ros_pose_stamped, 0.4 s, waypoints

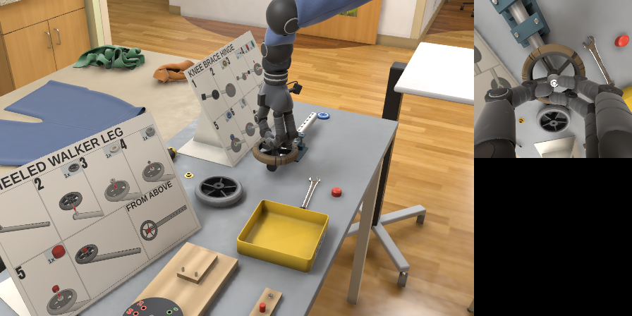R 801 -247 918, -1 1 -100, -94 33 1, 0, tips 0 -13 158, 15 15 161, -15 5 157. Base. Camera 116 740 1585, 55 -66 -51, -77 -64 1
pose: {position: {x: 0.8008, y: -0.2466, z: 0.9184}, orientation: {x: 0.579, y: -0.816, z: -0.007, w: 0.002}}
gripper: {position: 0.0001}
thumb: {thumb_x: 0.0000, thumb_y: -0.0128, thumb_z: 0.1585}
index: {index_x: 0.0152, index_y: 0.0149, index_z: 0.1610}
middle: {middle_x: -0.0152, middle_y: 0.0045, middle_z: 0.1567}
base: {forward: 0.0000, left: 0.0000, turn_left: 0.000}

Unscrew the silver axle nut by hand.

pose: {position: {x: 0.7954, y: -0.2471, z: 0.9181}, orientation: {x: 0.853, y: -0.521, z: -0.007, w: 0.001}}
gripper: {position: 0.0000}
thumb: {thumb_x: 0.0000, thumb_y: -0.0058, thumb_z: 0.1537}
index: {index_x: 0.0152, index_y: 0.0028, index_z: 0.1559}
middle: {middle_x: -0.0152, middle_y: 0.0045, middle_z: 0.1562}
